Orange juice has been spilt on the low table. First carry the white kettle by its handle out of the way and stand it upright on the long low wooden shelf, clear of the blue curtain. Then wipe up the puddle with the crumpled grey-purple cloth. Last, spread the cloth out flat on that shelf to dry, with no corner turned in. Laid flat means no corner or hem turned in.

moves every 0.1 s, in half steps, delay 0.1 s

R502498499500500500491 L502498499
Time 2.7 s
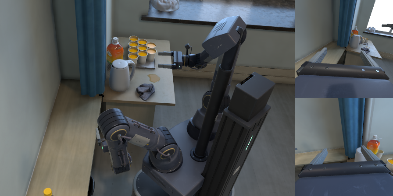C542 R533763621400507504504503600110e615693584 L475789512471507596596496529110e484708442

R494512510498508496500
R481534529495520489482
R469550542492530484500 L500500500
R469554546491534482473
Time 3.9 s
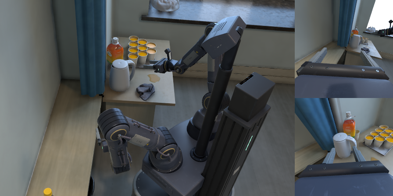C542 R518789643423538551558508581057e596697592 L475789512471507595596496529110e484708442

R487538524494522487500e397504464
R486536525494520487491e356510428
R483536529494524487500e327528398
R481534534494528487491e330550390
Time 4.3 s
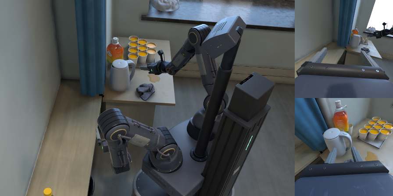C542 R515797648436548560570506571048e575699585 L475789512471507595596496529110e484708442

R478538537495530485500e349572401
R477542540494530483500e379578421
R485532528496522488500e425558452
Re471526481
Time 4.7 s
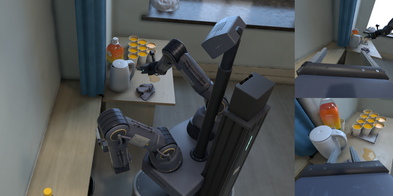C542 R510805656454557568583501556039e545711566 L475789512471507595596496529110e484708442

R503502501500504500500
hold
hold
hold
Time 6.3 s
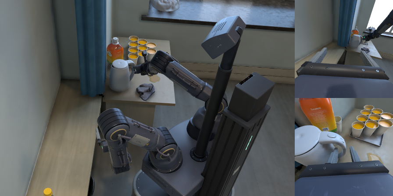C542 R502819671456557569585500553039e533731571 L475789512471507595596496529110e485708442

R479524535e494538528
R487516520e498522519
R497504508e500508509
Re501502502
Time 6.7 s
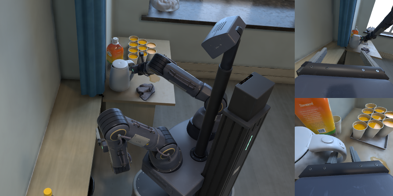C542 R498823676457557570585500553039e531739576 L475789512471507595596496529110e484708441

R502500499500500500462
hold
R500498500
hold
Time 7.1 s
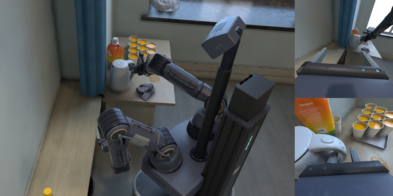C542 R498823676457557570585500553030e531739576 L475789512471507596596496529110e485708442

hold
hold
hold
hold
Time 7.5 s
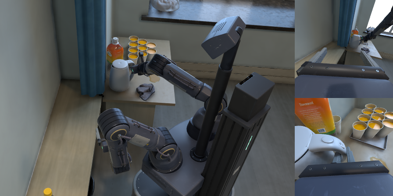C542 R498823677457557570585499553016e531739576 L475789512471507596596496529110e485708442

hold
hold
hold
hold
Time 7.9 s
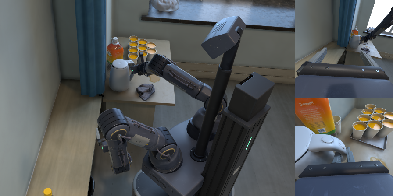C542 R498823677457557570585499553016e531739576 L475789512471507596596496529110e485708442

R499484498497500508500
R499468498497500513500
R502454495497498517500
R508448489496498520500
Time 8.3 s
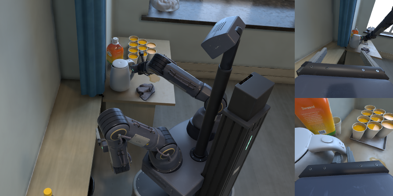C542 R498820677456556571585500553017e531738575 L475789512471507596596496529110e485708442

R519444484495500516500
R524448481495502513500
R519464484
hold
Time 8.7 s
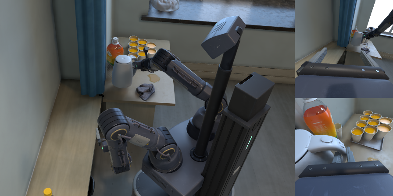C542 R502811673452553570585506553017e534729573 L475789512471507596596496529110e485708442

hold
R499496498495500507500
R501494497494500510500
hold
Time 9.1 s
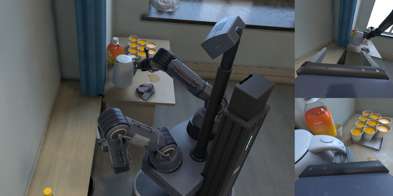C542 R502811673452554570585506553017e535728573 L475789512471507596596496529110e485708442

R501494497495500509500
hold
R500494491495498507500
R499488453495496507500e491492464
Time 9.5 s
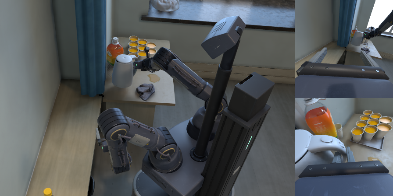C542 R502811673452553570585508553017e535728573 L475789512471507595596496529110e485708442

R496484411495492507500e487482428
R491480382496488506500e491474409
R493482381496488506500e500470413
R486484385495488504500e495490400
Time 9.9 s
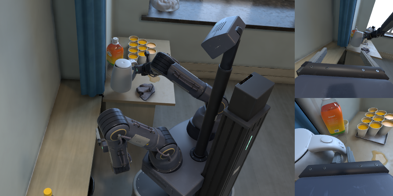C542 R501808656447553566581509558017e533726560 L475789512471507595596496529110e485708442

R473486386495488504500e491508386
R457488394496490506500e494518385
R442490399498490505500e497530390
R427494411495490504500e501534408
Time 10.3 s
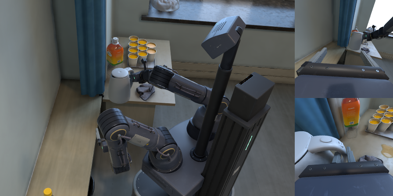C542 R494807633442553562576509564018e531728537 L475789512471507596596496529110e485708442

R417496418495490504500e505530424
R410498431495490507500
R405500433494488505500e505514469
R404500440494490505500
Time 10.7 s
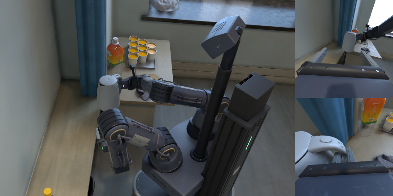C542 R477807618438553558572508569018e531735520 L475789512471507595596496529110e484708441

R401500439495490504500
R402498441495492507500
R402498441495490507500
R402502441495490507500
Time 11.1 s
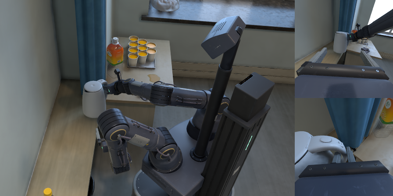C542 R456809606435553554567507574018e531737518 L475789512471507595596496529110e485708442

R408510445494490505500
R433526455
R460540468493496504500
R488542486497494499500
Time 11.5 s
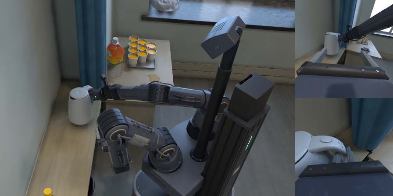C542 R439814596432553551563507577018e529739522 L475789512471507595596496529110e485708442

R499530494499492494500
R505514497498494496500
hold
hold
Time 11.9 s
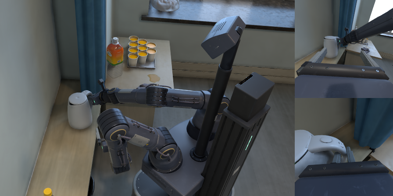C542 R439820595433555549560503580018e527744522 L475789512471507596596496529110e485708442

hold
R500498500501500497521
hold
hold
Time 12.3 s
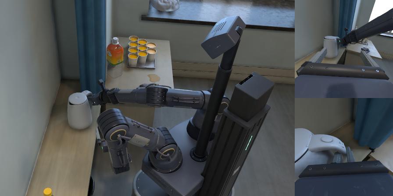C542 R439820595434556550560500580017e527744523 L475789512471507596596496529110e485708442

hold
hold
hold
R506498499
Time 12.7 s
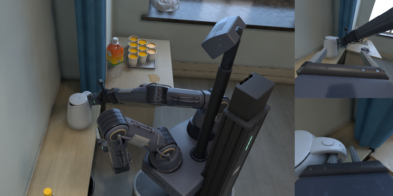C542 R438820595433556549560502580038e527743523 L475789512471507595596496529110e484708441

R524482486
R545462469
R556450459e539456443
R555448462500502500497e542452450
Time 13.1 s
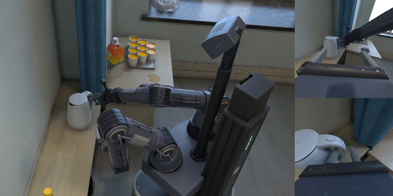C542 R444815591433556549560502580038e530740518 L475789512471507596596496529110e484708442

R552440470e544440467
R548430481e548428483
R546420489499500498495e552416501
R541424493e551418513
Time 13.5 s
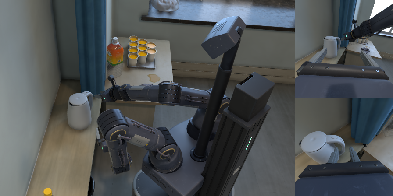C542 R455802585433556550561502579033e539729510 L475789512471507596596496529110e484708442

R526450498500500500500e534444515
Re513476509
R503500501
hold
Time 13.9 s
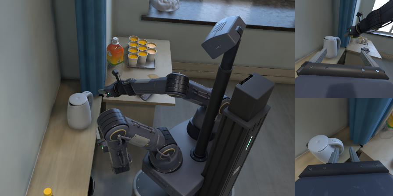C542 R459794585434556549561502580033e546717512 L475789512471507596596496529110e484708442

hold
R503500501
R504506505499498498500
R509516509497498495500
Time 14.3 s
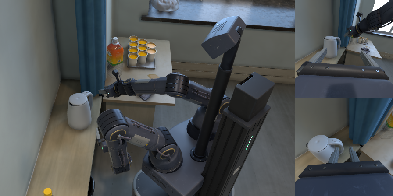C542 R459794585434556549561502579033e546717512 L475789512471507596596496529110e484708442

R512528514496498491500
R516538519494496487500e487494537
R520546519493494486500e485494546
R527554523492494484500e484492557
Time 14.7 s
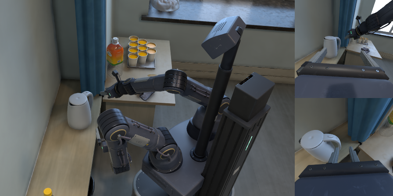C542 R461801588437562546559500581033e544716517 L475789512471507595596496529110e484708442

R531560523489492483500e484490568
R534562519486490480500e486490576
R538566519483488479500e488488588
R541564515484488481500
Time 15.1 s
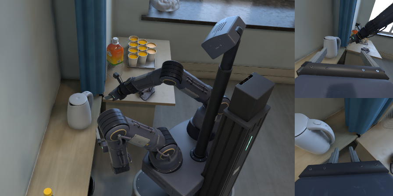C542 R467813592443574537554499584033e541715530 L475789512471507596596496529110e485708442

R546564515482486482500
R549558509480484481500e506492611
R549550509479482484500e516492619
R551544508478480486500e522496616
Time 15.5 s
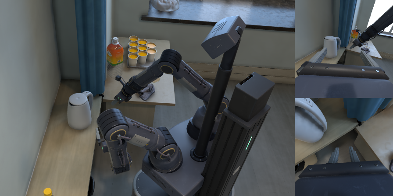C542 R476826595451585521545504589033e540714549 L475789512471507596596496529110e484708441

R552538506479480488500e526502607
R553528507481480489500e537502607
R552520510483478493500e544504603
R554512516484478495500e554506601
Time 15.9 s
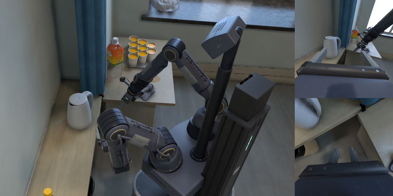C542 R486833596456590502533514593033e546713572 L475789512471507596596496529110e484708442

R552504519486478498500e560506595
R551498526491480500500e565506586
R551492531496480500500e569506577
R553490536498480501500e575508570
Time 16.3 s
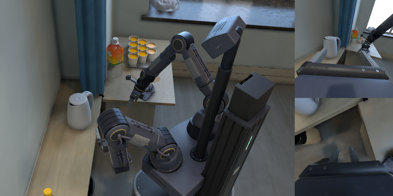C542 R497834601458590488519521596033e558714592 L475789512471507596596496529110e484708441

R554488542500482500500e577508562
R555486549503484501500e577506553
R552484552507484501500e576506545
R552484552510486502500e574504537
